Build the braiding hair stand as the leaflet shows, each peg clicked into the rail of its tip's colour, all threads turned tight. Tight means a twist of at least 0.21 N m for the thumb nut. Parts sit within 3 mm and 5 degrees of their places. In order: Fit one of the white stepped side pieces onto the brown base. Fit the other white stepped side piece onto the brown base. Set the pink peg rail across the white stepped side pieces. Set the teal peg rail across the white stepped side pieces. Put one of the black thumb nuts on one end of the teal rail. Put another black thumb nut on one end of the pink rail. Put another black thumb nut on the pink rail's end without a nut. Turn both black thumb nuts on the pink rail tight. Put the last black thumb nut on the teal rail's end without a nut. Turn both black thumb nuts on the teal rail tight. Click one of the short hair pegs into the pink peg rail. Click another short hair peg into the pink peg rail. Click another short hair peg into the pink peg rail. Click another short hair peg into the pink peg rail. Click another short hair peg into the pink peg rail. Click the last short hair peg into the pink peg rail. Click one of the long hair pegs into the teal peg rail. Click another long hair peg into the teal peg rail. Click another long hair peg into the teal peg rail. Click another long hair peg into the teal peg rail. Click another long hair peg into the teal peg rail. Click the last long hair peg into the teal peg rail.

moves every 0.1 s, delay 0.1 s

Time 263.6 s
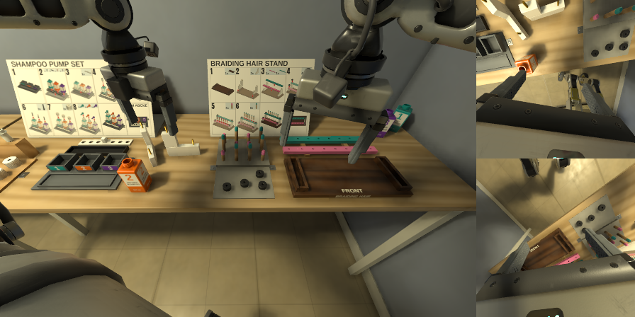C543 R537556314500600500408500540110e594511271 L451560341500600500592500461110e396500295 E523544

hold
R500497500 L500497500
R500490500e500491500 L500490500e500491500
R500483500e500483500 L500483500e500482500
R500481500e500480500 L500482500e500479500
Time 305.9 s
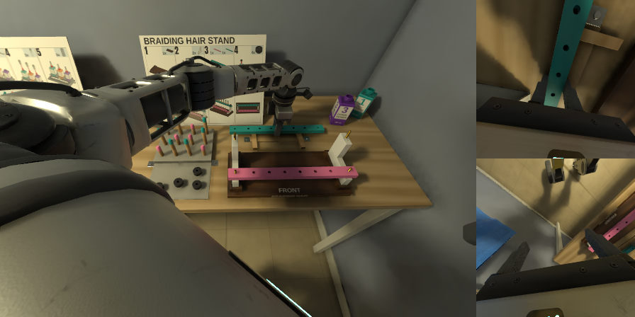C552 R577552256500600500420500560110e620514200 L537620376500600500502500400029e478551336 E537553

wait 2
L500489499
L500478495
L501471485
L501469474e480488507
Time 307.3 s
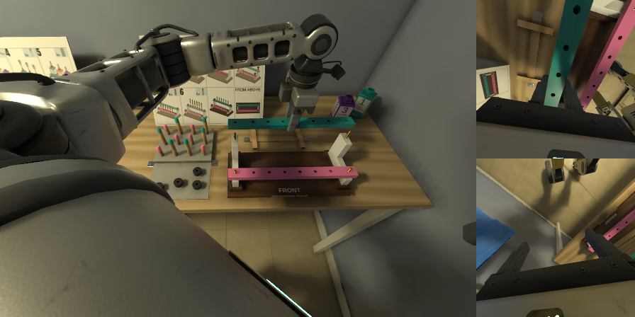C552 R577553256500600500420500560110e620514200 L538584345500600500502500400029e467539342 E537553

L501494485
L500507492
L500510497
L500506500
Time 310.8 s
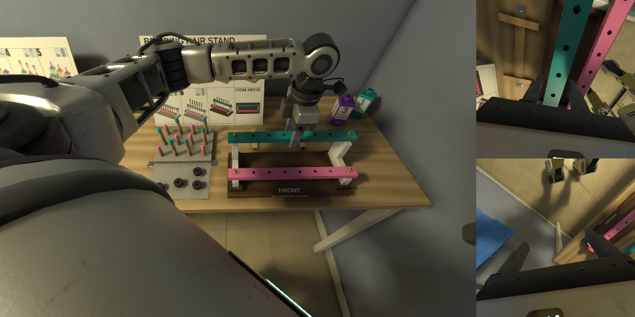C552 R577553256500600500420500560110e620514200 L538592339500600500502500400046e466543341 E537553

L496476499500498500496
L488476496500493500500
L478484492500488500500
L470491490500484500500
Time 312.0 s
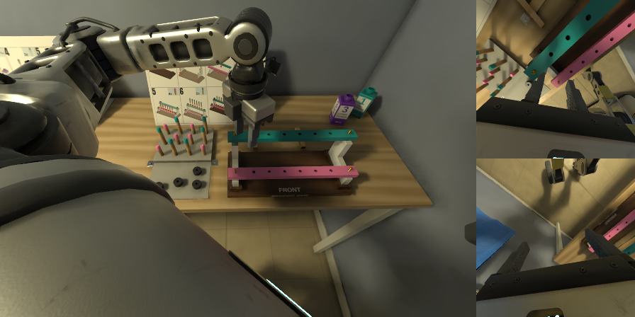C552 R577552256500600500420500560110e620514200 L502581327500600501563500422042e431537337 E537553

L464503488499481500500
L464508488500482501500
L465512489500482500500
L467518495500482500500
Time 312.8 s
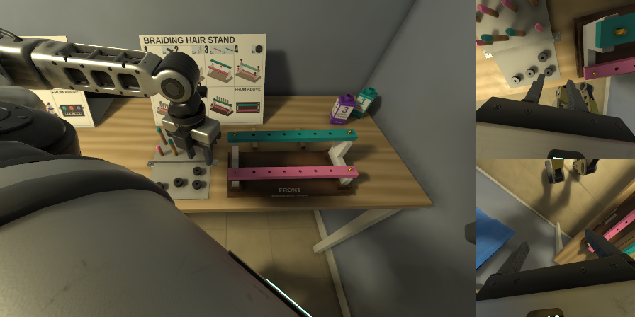C552 R577552256500600500420500560110e620514200 L475597321500600500593499463042e404531319 E537553

L487542489501495500500
L492537489500497500500
L496528492
L498515496
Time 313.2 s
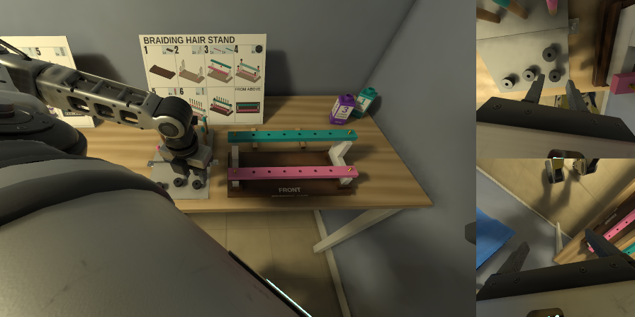C552 R577552256500600500420500560110e620514200 L471613317500600500595499468042e403533318 E537553

hold
hold
hold
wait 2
L501506501
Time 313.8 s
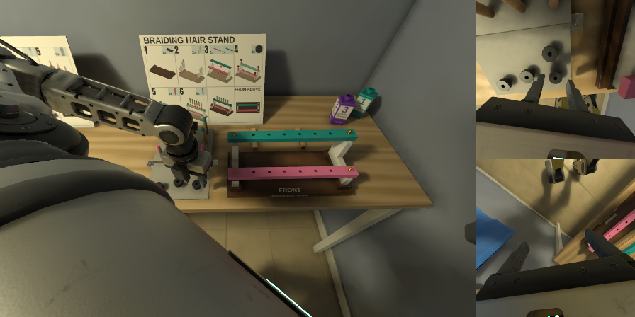C552 R577552256500600500420500560110e620514200 L471614317500600500595500468042e403533318 E537553

L501512501
L501513501500500501500
L500511500
L500507500
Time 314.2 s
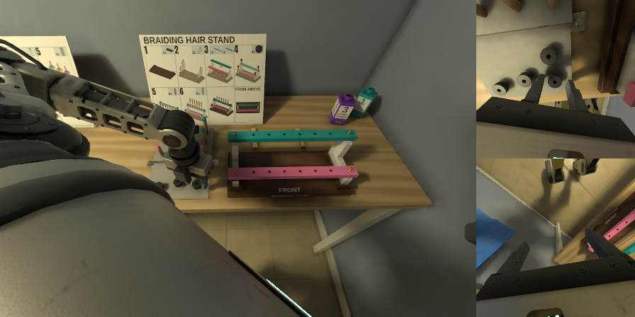C552 R577552256500600500420500560110e620514200 L471618317500600500595500468042e405536320 E537553

L500502500500500500460
L500500500500500500460
L500500500500500500460
L500500500
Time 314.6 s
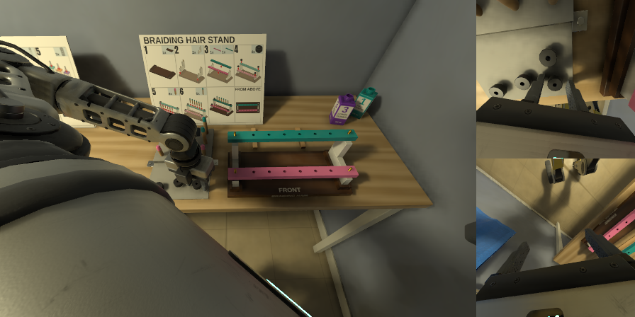C552 R577552256500600500420500560110e620514200 L471620317499600500595500468042e405536320 E537553

hold
L500500500500500500490
L500500500500500500490
L500500500500500500490
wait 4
L500486500
L502471501
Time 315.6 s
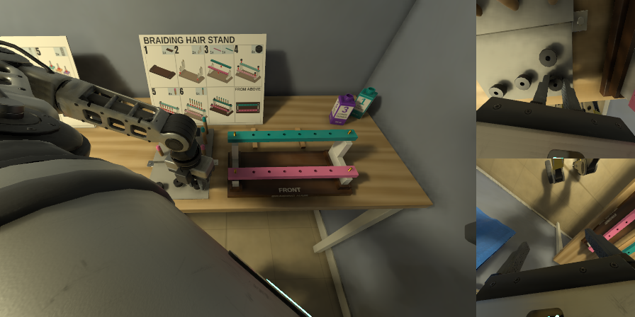C552 R577552256500600500420500560110e620514200 L471619317499600500595500468025e405535320 E537553

L508458507
L515452512500500500500
L523452509
L531457502e524505523
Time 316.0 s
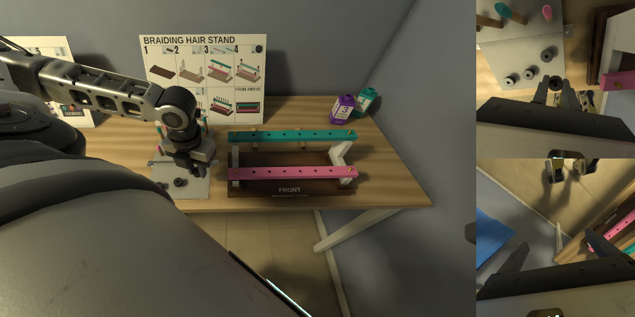C552 R577552256500600500420500560110e620514200 L476601321500600500595500468025e406533321 E537553

L539466502e539509531
L545475505e548514533
L550484508e554515531
L553490510
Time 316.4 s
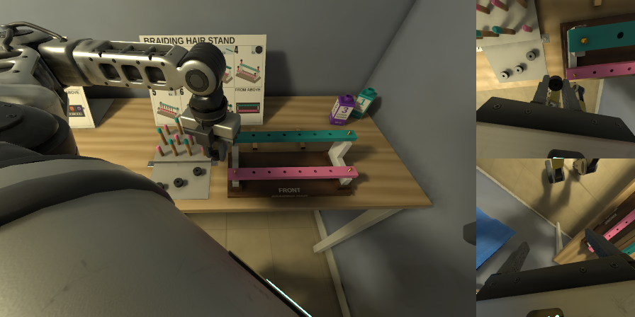C552 R577552256500600500420500560110e620514200 L493587322500600500595500468025e425538334 E537553

L554493511
L554494511
L554495512
L554495512
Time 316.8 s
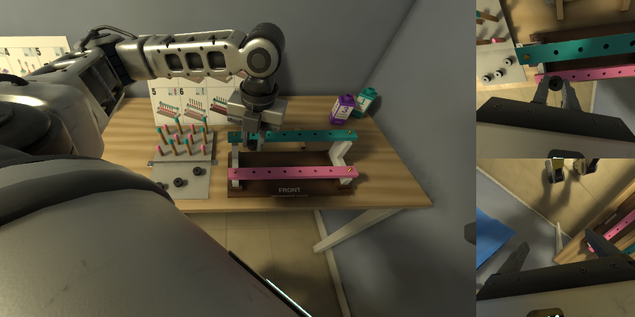C552 R577552256500600500420500560110e620514200 L516584327499600500595501468025e450541341 E537553

L554495512
L554494512
L554494512
L554494512
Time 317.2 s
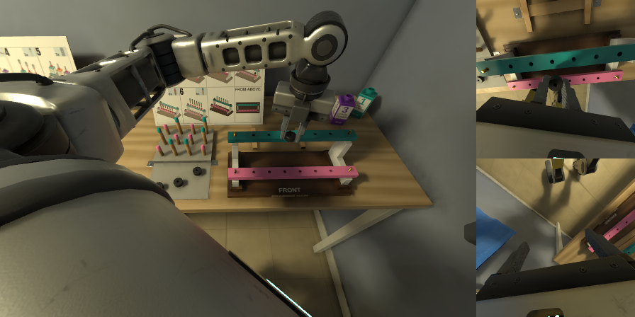C552 R577552256500600500420500560110e620514200 L542581332499600499595501468025e473540341 E537553

L554495512
L553495512
L551495512
L548495512
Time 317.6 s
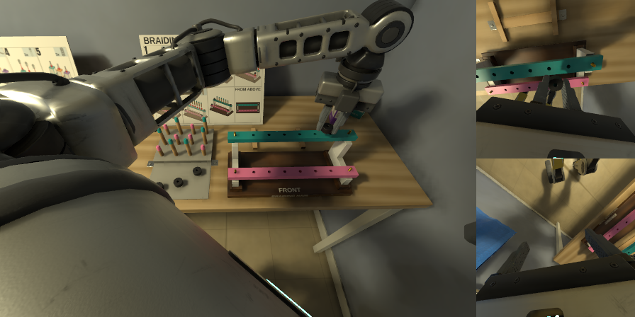C552 R577552256500600500420500560110e620514200 L563579336499600499595501468025e495535333 E537553

L537498510
L524501506
L511504504
L504504502
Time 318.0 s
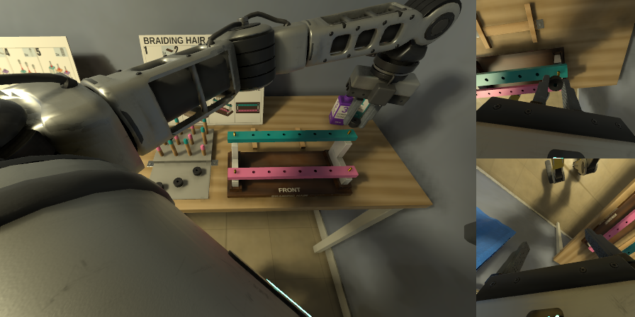C552 R577552256500600500420500560110e620514201 L576579339499600500595500468025e507532325 E537553

L500503501
L500502501
hold
hold
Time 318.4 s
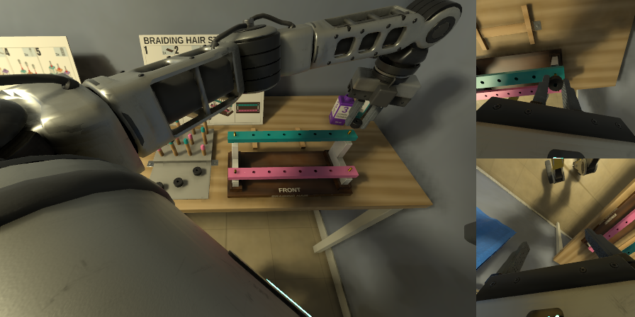C552 R577552256500600500420500560110e620514200 L577580340500600500595500468025e507533325 E537553

hold
L500501499
L500503499500500501500
L500505500
L500506500
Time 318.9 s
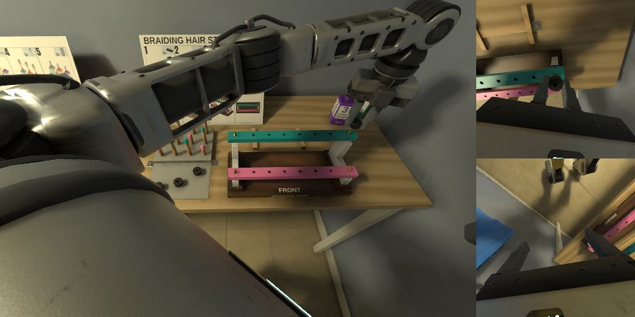C552 R577552256500600500420500560110e620514200 L577581340499600500595501468025e507533324 E537553

L500506500
L500506500
L500505500
L499505500e500500501
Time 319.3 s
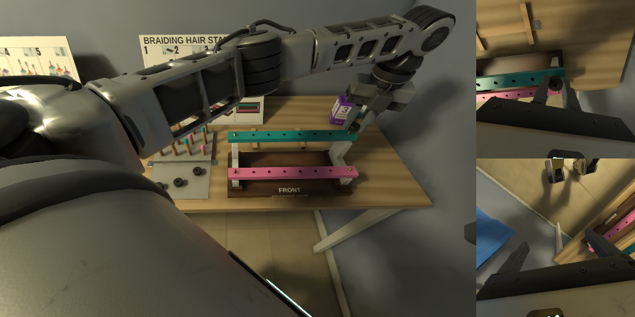C552 R577552256500600500420500560110e620514200 L577583340499600500595501468025e507535324 E537553

L499506500e500500501
L500507500e499500501
L501504500e500500500
Le500503499
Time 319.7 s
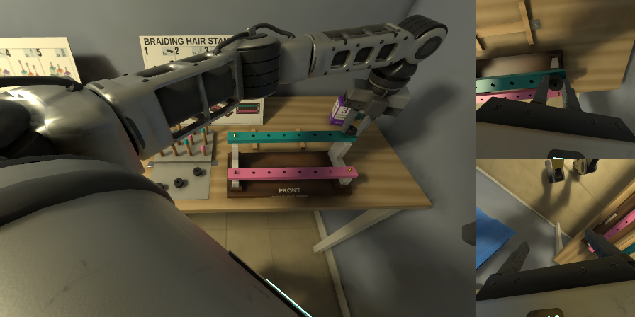C552 R577552256500600500420500560110e620514200 L577585340499600500595501468025e507534325 E537553

hold
hold
L500500500
hold
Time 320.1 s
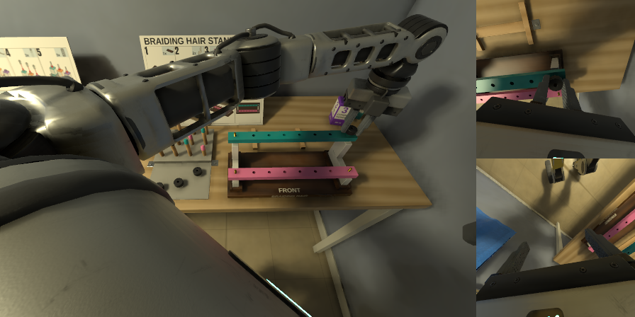C552 R577553256500600500420500560110e620514200 L577586340499600500595501468025e507535324 E537553

hold
hold
L500500500500500500517
hold
hold
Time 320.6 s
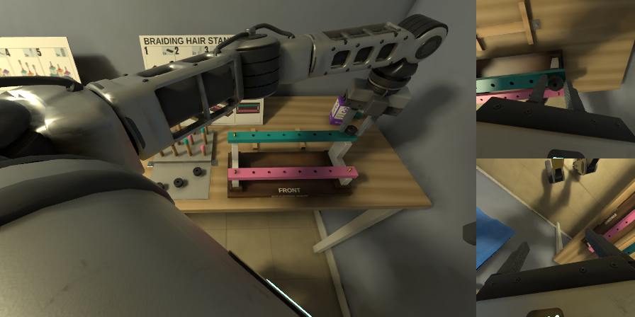C552 R577553256500600500420500560110e620514200 L577586340499600500595501468042e507535324 E537553

hold
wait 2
L499489500
L495479500500499500500
L483479499500497500500
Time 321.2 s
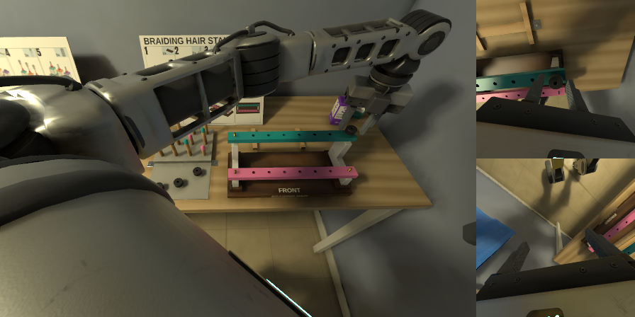C552 R577553256500600500420500560110e620514200 L576581340499600500595501469042e506533325 E537553

L468487497500495500500
L454495496499493500500
L447499495499491500500
L445501494500491500500e445508522
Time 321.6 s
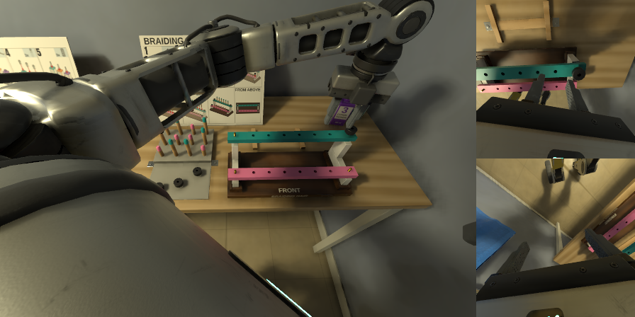C552 R577553256500600500420500560110e620514200 L558578338499600500598500478042e488537336 E537553

L445501494500491500500e444499518
L444502494499491501500e445497513
L444502494499491501500e446498508
L444503494499491501500
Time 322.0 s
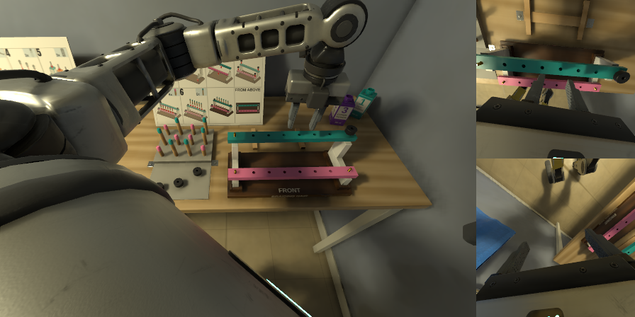C552 R577553256500600500420500560110e620514200 L535578335500600500600500491042e464537342 E537553

L444502494500491500500
L444501494500491500500
L445501494499491501500
L445502495499491501500
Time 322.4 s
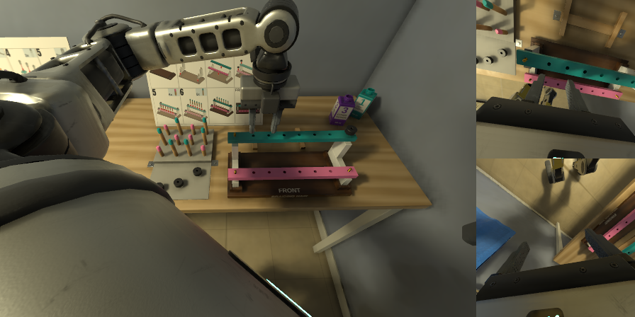C552 R577553256500600500420500560110e620514200 L511579333500600500600500504042e440537340 E537553

L445505495500491500500
L446509495500491500500
L448514494499491500500
L453522495499492501500
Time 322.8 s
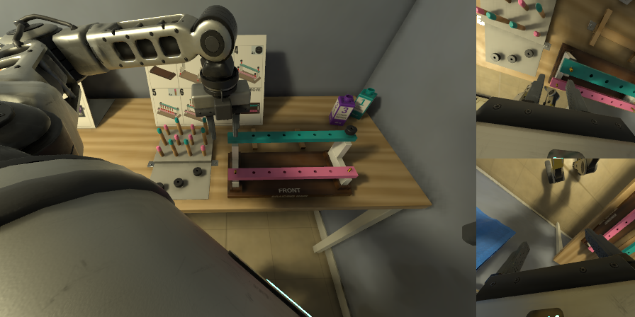C552 R577553256500600500420500560110e620514200 L487583331500600500598500518042e415534329 E537553

L458530496500493501500
L467536497500495500500
L475539498500496500500
L483542499
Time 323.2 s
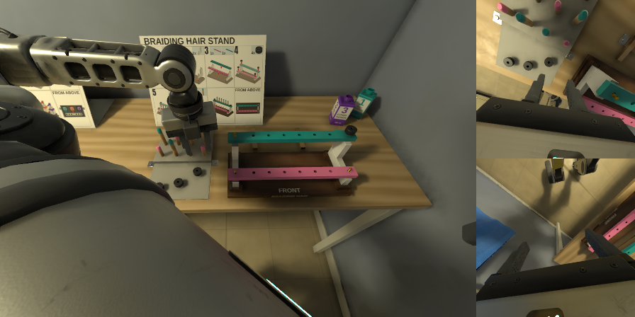C552 R577553256500600500420500560110e620514200 L473597329500600500597500526042e403530318 E537553

L489543499500498500500
L494537499
L498528500
L500516500
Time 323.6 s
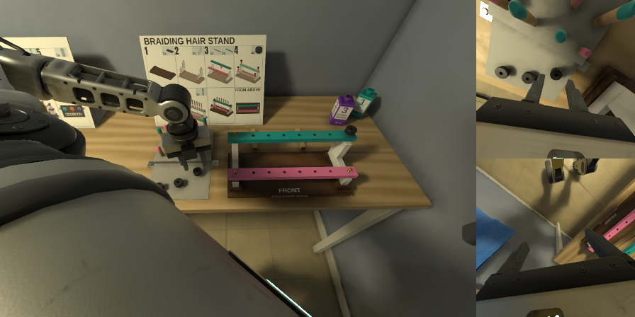C552 R577553256500600500420500560110e620514200 L469613329500600500596500528042e403532318 E537553

hold
hold
hold
hold
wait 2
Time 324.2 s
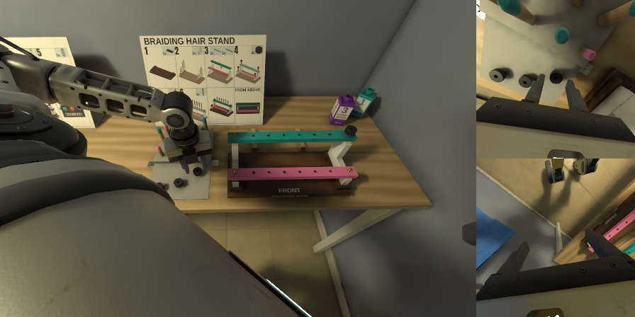C552 R577553256500600500420500560110e620514200 L469615329500600500596500528042e403532319 E537553

L500506502
L500512503
L501514501
L501511499
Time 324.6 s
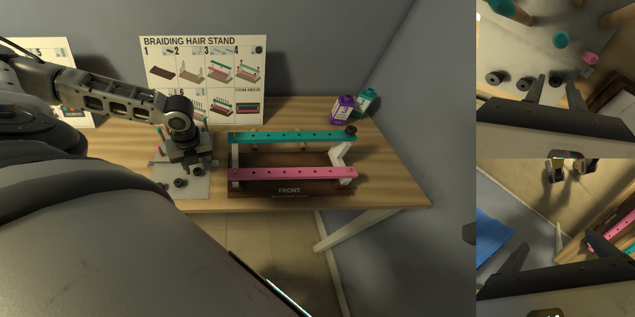C552 R577553256500600500420500560110e620514200 L470619329500600500596500528042e405534320 E537553

L500506500
L500502500500500500460
L500500500500500500460
L500500500500500500470
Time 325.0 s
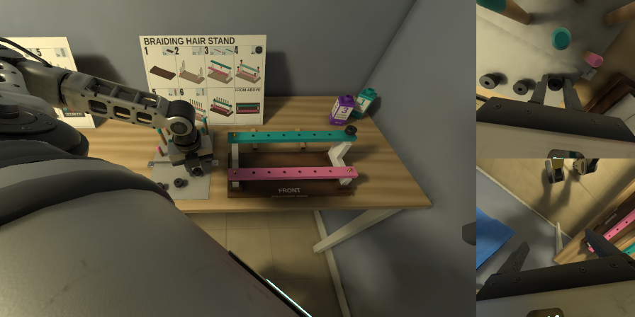C552 R577553256500600500420500560110e620514200 L469620329500600500596500528026e405535320 E537553

hold
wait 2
L500487500
L501473500
L504460500
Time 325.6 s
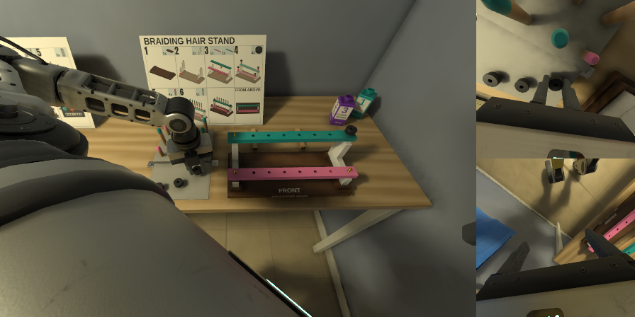C552 R577553256500600500420500560110e620514200 L470615330500600500596500528026e404533319 E537553

L509453499
L516452498
L524455497
L534462497
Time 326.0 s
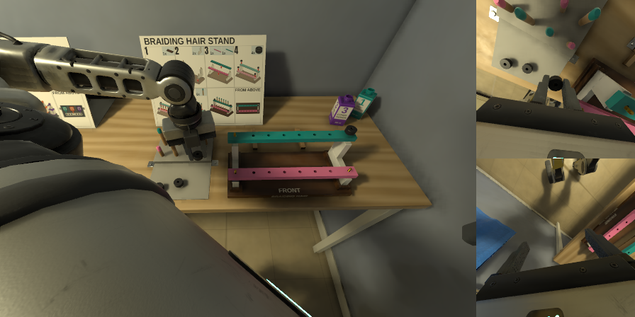C552 R577553256500600500420500560110e620514200 L476595329500600500596500528026e405531320 E537553

L541469497e539512532
L548479496
L551487495
L552495495
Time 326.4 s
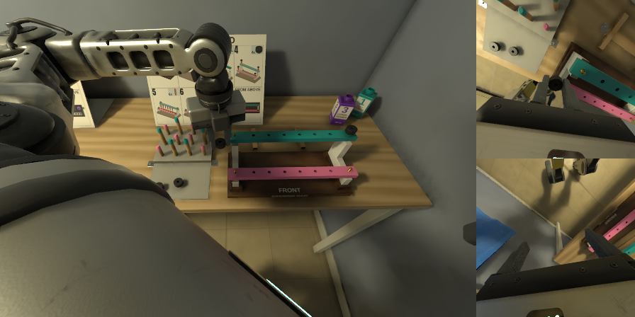C552 R577552256500600500420500560110e620514200 L496584327499600500596501528026e425537334 E537553

L553500496
L553503495
L553504495
L552504495
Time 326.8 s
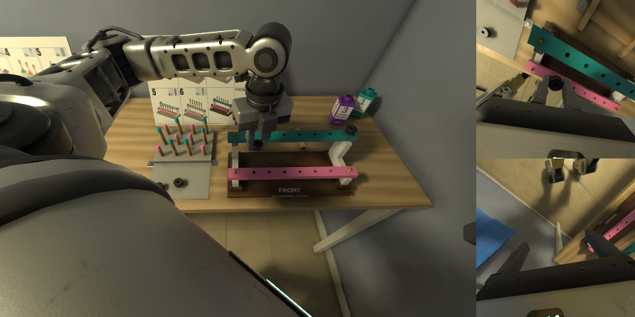C552 R577552256500600500420500560110e620514200 L519585325499600500596501528026e450542341 E537553

L552504495
L553504496
L553504496
L553504496
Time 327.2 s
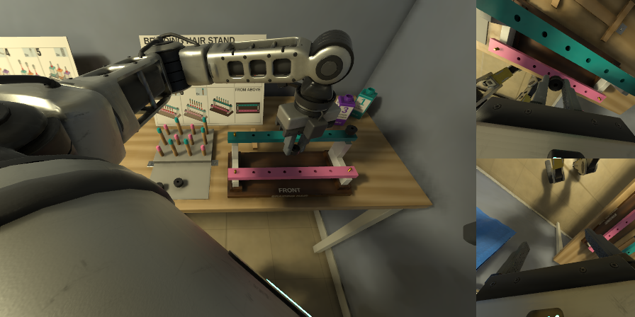C552 R577552256500600500420500560110e620514200 L541587323499600500596501528026e473543340 E537553

L552503495e548495487
L552504495
L552504496
L549505497
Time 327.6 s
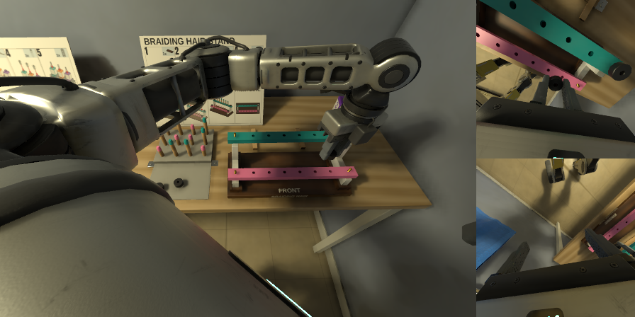C552 R577553256500600500420500560110e620514200 L564589321499600500596501528026e494542332 E537553

L543506497
L528512498
L514516500
L505514502
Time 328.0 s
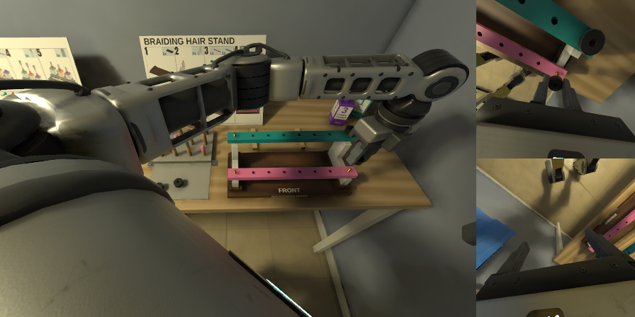C552 R577553256500600500420500560110e620514200 L577593320499600500596501528026e505542325 E537553

L501508501
hold
hold
hold
hold
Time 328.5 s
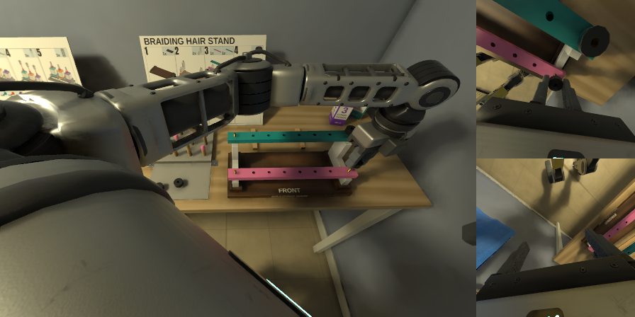C552 R577553256500600500420500560110e620514200 L577595320500600500596500528026e505543324 E537553

hold
L500501500
L500504500
L500506500
L500506500
L500506500
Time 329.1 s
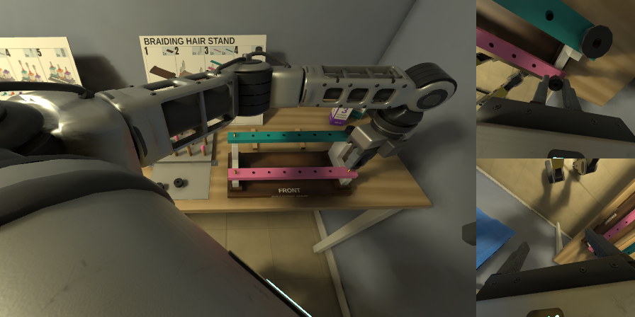C552 R577553256500600500420500560110e620514200 L577597320500600500596500528026e505544324 E537553

L500506500
L500506500
L499506500
L500506500
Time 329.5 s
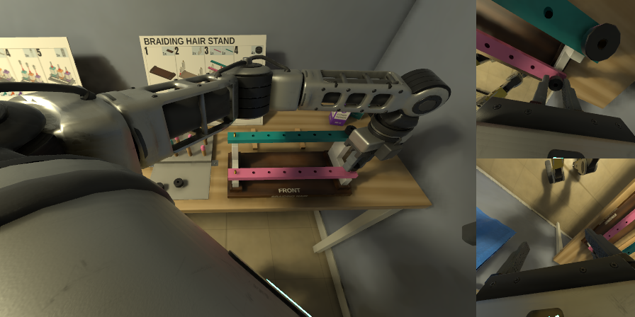C552 R577553256500600500420500560110e620514200 L577599320500600500596500528026e505546324 E537553

L500504500
L500502500
hold
hold
L500502500500500500516
